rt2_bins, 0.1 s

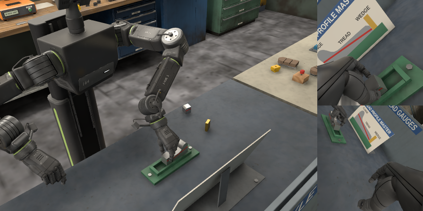R 383 -421 151, 0 1 -100, 95 30 0, 27, tips 13 12 105, 12 67 106, 5 37 62, -8 34 55, -18 33 50. L 542 -73 53, 1 0 -100, -98 20 -1, 15, tips 13 -19 104, 13 -56 105, 6 -38 53, -8 -36 47, -18 -35 43. Base. Camera 1003 -657 806, -53 63 -57, 79 61 -5

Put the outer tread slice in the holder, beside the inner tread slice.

0 128 128 128 128 128 128 168 128 128 128 128 128 128 128 128 128 128 128 128 128 128 128 128 128 126 128 128 128 254 128 128 128 128 128 128 128 128 128 128 128 128 128 128 128 128 128 128
